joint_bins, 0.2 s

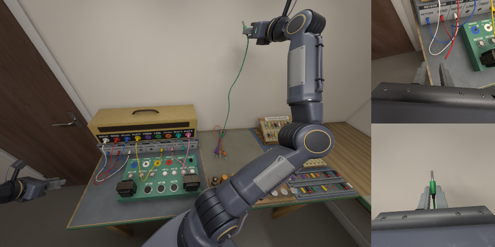R joints 109 33 135 46 -59 58 -13, 365 -673 712, 92 -37 -10, -37 -93 0, 12. L joints 54 64 85 86 -66 64 -26, 588 220 204, 35 -48 -80, -80 -59 0, 28. Torso joints 558. Base. Head -40 41. Camera 37 -55 760, 58 -48 -66, -64 -77 0

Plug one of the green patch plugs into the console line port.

128 128 128 128 128 128 128 1 128 128 128 128 128 128 128 64 128 128 128 128 128 128
